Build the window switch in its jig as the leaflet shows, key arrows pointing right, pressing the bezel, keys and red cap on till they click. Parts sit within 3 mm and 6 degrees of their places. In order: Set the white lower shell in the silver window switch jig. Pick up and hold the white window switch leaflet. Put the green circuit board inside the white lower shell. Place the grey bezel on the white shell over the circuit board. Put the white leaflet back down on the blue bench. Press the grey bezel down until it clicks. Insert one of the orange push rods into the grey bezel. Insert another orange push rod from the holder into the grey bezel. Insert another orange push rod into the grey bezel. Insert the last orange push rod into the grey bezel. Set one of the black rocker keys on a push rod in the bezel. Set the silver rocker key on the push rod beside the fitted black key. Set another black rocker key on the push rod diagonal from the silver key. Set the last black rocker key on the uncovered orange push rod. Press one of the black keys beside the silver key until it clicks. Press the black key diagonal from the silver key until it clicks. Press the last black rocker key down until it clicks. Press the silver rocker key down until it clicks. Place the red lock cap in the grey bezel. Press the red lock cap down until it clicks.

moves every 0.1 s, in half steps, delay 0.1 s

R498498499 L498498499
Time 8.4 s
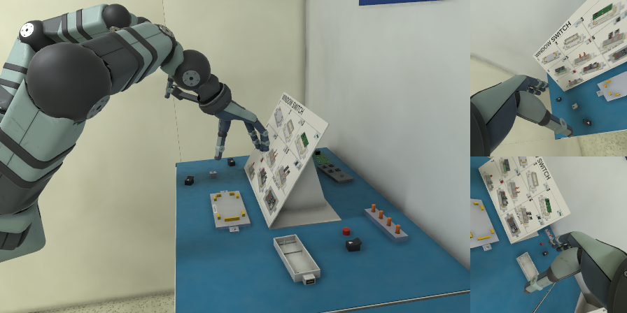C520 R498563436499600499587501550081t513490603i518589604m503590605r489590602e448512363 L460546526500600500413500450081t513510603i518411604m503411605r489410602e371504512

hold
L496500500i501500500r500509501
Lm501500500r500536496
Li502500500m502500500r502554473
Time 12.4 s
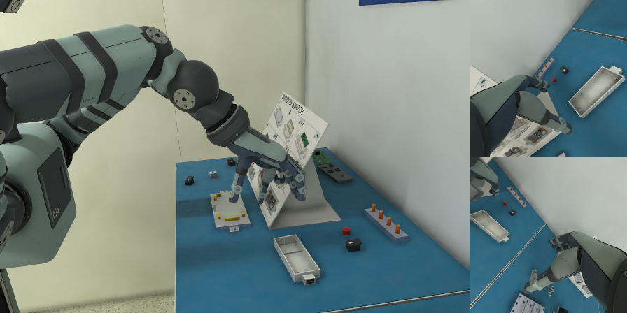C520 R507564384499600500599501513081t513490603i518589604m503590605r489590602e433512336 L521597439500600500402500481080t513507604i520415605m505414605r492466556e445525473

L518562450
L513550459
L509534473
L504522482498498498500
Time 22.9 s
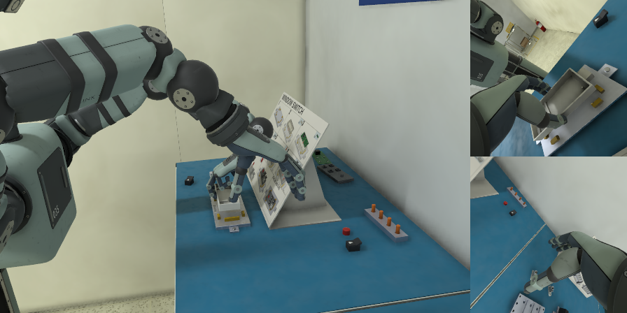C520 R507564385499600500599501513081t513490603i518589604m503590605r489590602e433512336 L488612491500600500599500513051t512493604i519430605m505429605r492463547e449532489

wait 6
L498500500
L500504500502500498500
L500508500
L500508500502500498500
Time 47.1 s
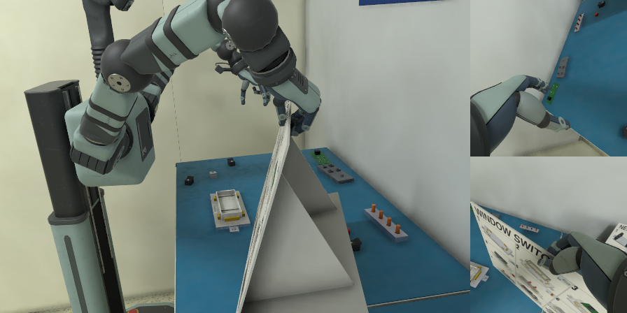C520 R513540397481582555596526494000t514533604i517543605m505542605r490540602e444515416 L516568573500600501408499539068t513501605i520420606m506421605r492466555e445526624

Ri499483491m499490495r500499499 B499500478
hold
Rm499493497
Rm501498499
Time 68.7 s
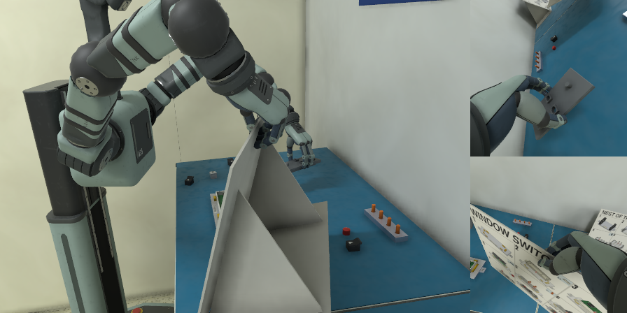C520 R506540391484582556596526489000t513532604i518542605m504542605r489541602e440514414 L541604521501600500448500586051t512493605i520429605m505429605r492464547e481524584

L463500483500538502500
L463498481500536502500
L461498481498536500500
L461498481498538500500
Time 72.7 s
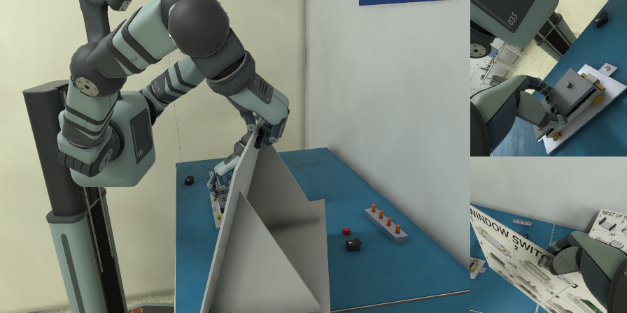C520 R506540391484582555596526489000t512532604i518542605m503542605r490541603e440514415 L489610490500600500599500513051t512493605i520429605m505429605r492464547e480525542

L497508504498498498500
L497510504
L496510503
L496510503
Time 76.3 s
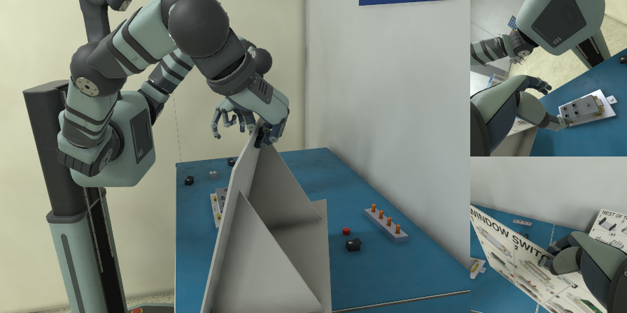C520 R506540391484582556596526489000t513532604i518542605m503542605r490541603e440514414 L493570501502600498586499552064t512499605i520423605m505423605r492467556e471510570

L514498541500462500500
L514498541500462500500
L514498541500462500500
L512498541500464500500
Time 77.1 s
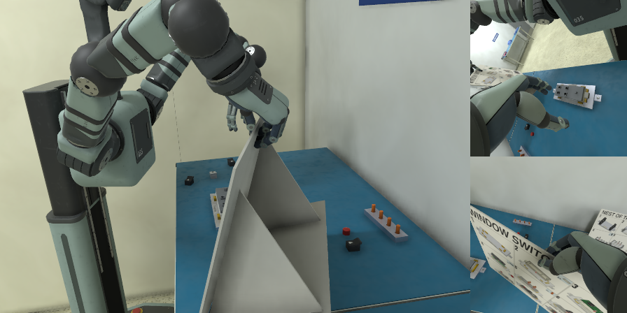C520 R506540391484582555596526489000t513532604i518542605m503542605r490541603e440514414 L501570520502600499540500591064t512499605i520423605m505423605r492467556e461509594

L514498541502464500500
L514498541502462500500
L514496541500462500500
L514496541500462500500
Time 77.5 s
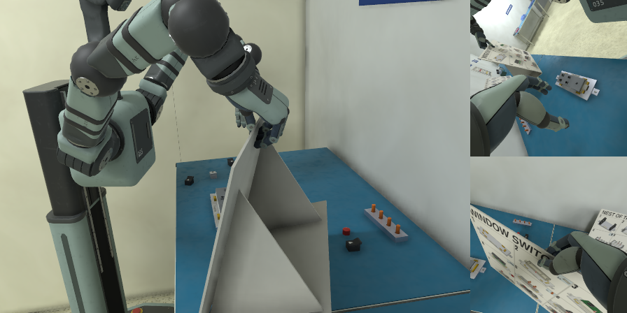C520 R506540391484582556596526489000t513532604i518542605m504542605r490541602e440515414 L504569528501600500513500599064t512499605i520423605m505423605r492467556e455509601

L514498541500462498500
L514498541500462498500
L514498543500464500500
L514498541500464500500e483512524
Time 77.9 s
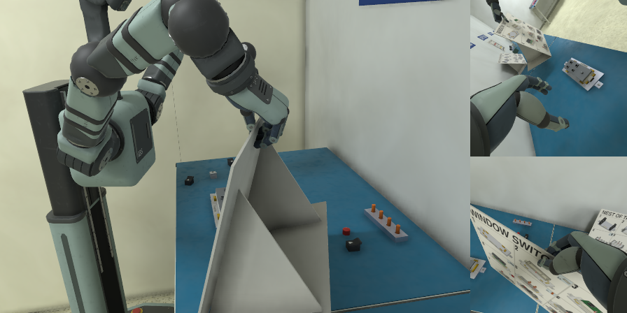C520 R506540391484582555596526489000t513532604i518542605m504542605r490541602e440515414 L507569536502600500487500599064t512499605i520423605m505423605r492467556e451509605

L514498541500462500500e490520530
L514496541500462500500e494524533
L514496541500462500500e498526531
L514498541500462500500e502528528
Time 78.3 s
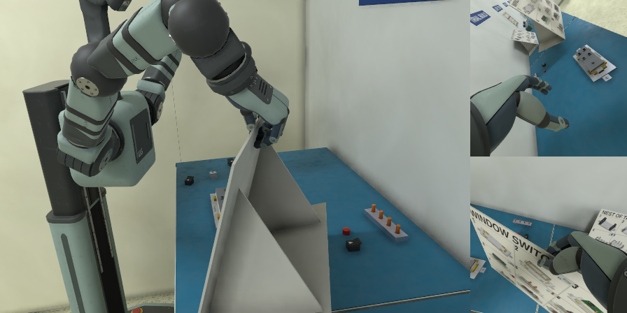C520 R506540391484582555596526489000t513532604i518542605m504542605r490541602e440515414 L511569545501600500457500590064t512499605i520423605m505423605r492467556e447515614

L513498539500464500500e503528524
L513498539500464500500e505526522
L514498541500462498500e507526519
L514498541502462498500e508522515
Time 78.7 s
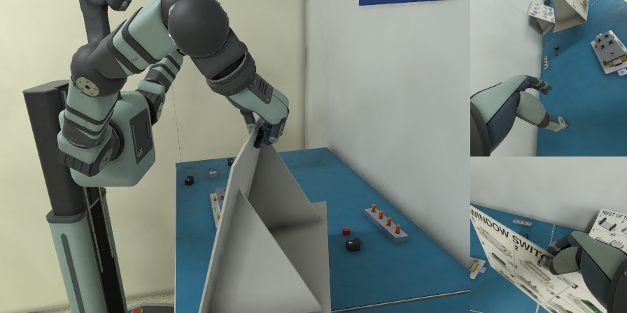C520 R506540391484582555596526489000t513532604i518542605m504542605r490541602e440514414 L515569554500600500433500574064t512499605i520423605m505423605r492467556e448521620

L511498539500464500500e507518509
L511498535500468500500e507514505
L510496529500472500500e508512503
L507498523500478500500e510510503
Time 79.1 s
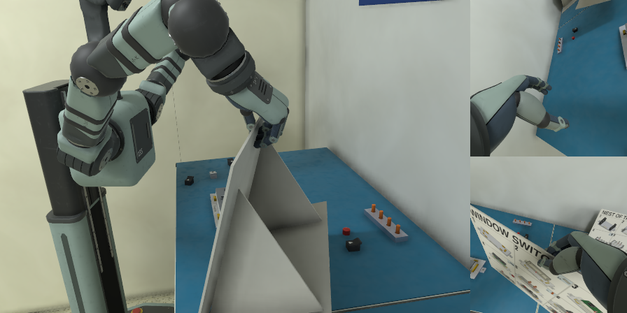C520 R506540391484582555596526489000t513532604i518542605m504542605r490541602e440515414 L517569561501600500418500557064t512499605i520423605m505423605r492467556e448524621

L504498518500484500500e506504501
L502498512500490500500
hold
L498500502
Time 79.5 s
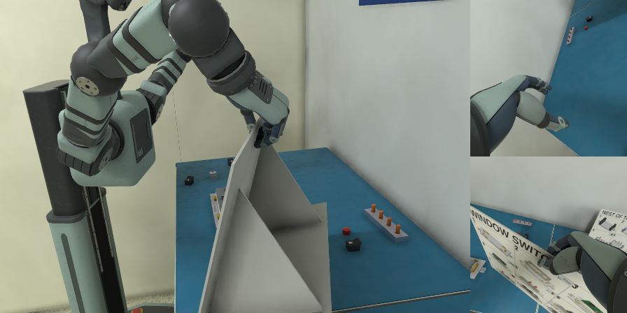C520 R506540391484582555596526489000t513532604i518542605m504542605r490541602e440514414 L519568565500600500411500545064t512499605i520423605m505423605r492467556e449526622

hold
hold
hold
hold
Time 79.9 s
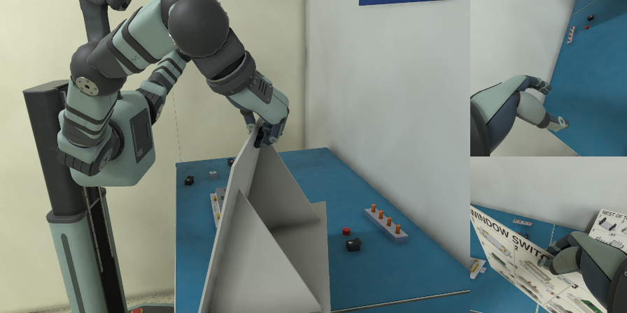C520 R506540391484582555596526489000t513532604i518542605m504542605r490541602e440514414 L519568565500600500411500545064t512499605i520423605m505423605r492467556e449526622

R497496504
hold
hold
Rt502527486r500498499
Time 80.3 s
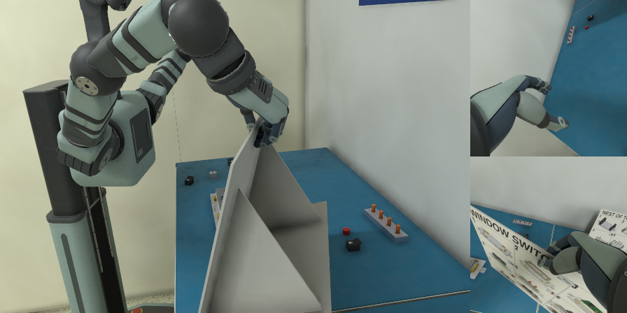C520 R506540391484582555596526489000t513532604i518542605m504542605r490541602e440514414 L519568565500600500411500545064t512499605i520423605m505423605r492467556e449526622

R496498503 B500500507
B501501522
B503501540
B504501553
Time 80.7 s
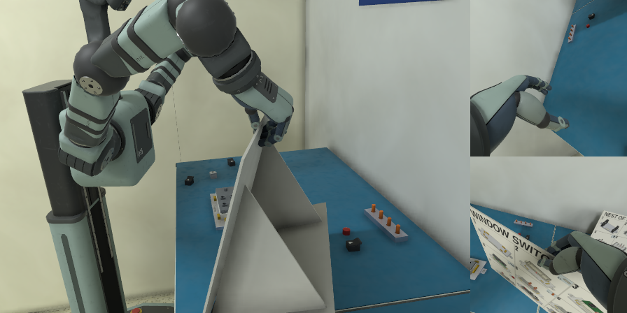C520 R509540394483582555596526491000t513532604i518542605m504542605r489541602e443514416 L517568568500600500410500543064t512499605i520423605m505423605r492467556e446526623

B504502559
B504502558
B503502550
B502501535
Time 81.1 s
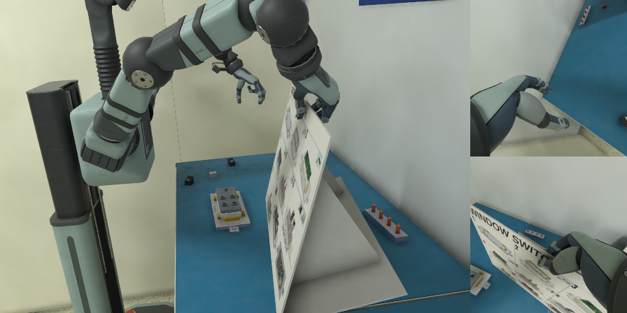C520 R530540416474582551596526508000t513532604i518542605m504542605r489541602e461514425 L509569589500600500404500527064t512499605i520423605m505423605r492467556e429526631

B501501517
hold
hold
hold
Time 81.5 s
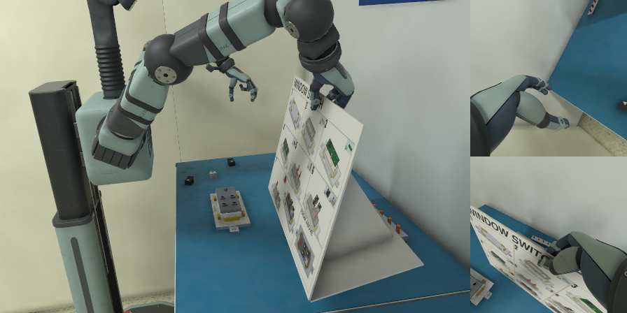C520 R537540426470582549596526514000t513532604i518542605m504542605r489541602e467514430 L504568596500600500402500520064t512499605i520423605m505423605r492467556e421526633

hold
hold
R495498522
R490500543
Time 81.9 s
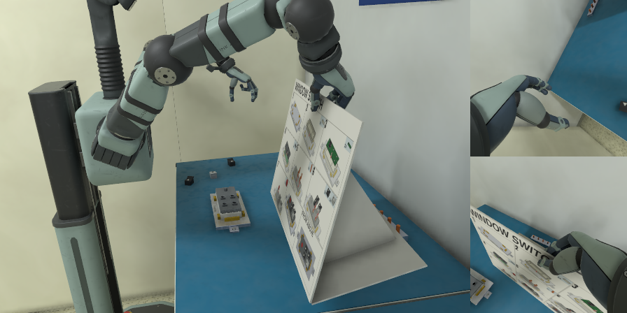C520 R537540425470582549596526514000t513532604i518542605m504542605r489541602e466514430 L504568596500600500402500520064t512499605i520423605m505423605r492467556e422526633

R487500571500498500500
R484500595
R482502607500498500500
R482502609500498500500
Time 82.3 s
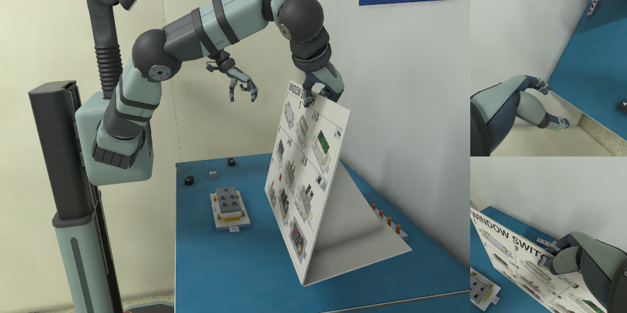C520 R535541440470582549595526515000t513532604i518542605m504542605r489541602e462511428 L504568596500600500402500520064t512499605i520423605m505423605r492467556e422526633

R482502609500496500500
R481500611
R483500613500498498500
R483502611500498498500
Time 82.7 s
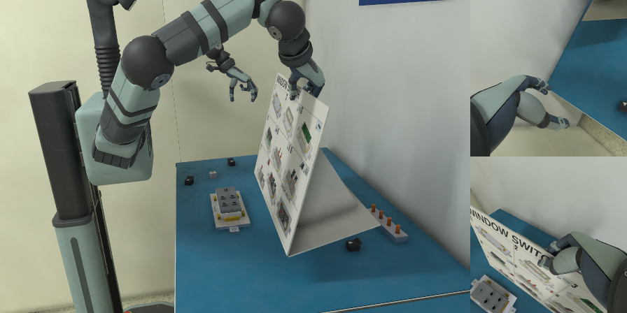C520 R531542464469582548595526517000t513532604i518542605m504542605r489541602e459514423 L504568596500600500402500520064t512499605i520423605m505423605r492467556e422526633

R484502609
R484502609502498500500
R484502605502496500500
R483502599
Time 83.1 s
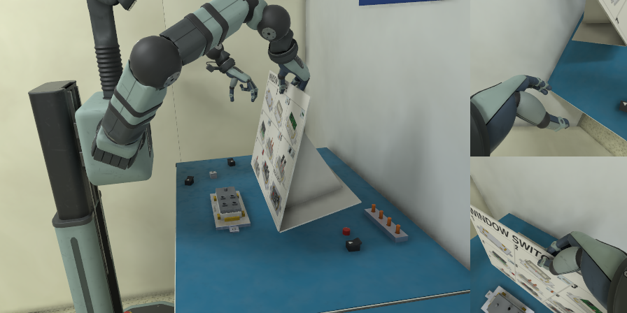C520 R529543488469582548595526518000t513532604i518542605m504542605r489541602e463514426 L504568596500600500402500520064t512499605i520423605m505423605r492467556e422526633

R485502585500498500500e527496538
R489502569
R491500549
R492498531
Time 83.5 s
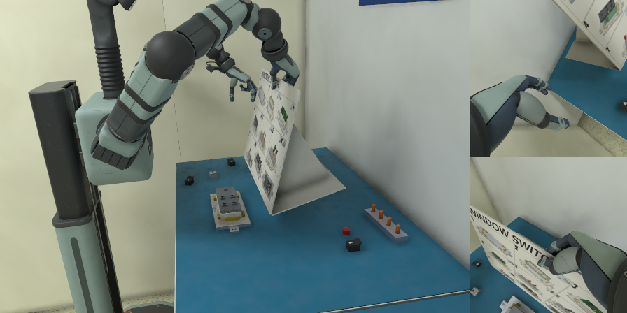C520 R526545509467582547594526520000t513532604i518542605m504542605r489541602e469512435 L504569596500600500402500520064t512499605i520423605m505423605r492467556e422526633

R494498513
hold
R498498498
hold
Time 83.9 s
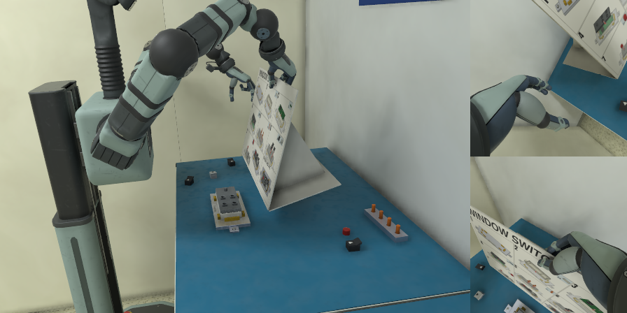C520 R525545512468582547595526520000t513532604i518542605m504542605r489541602e469512436 L504568596500600500402500520064t512499605i520423605m505423605r492467556e422526633

hold
hold
R499496496
hold
